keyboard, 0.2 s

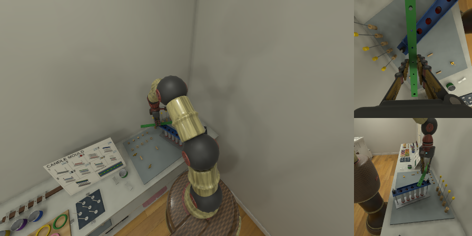R -162 806 633, 0 100 0, 17 0 -98, 23. Base. Camera 1057, 0 76 65, 100 0 0

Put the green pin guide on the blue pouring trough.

> d26 s14 e8 x8
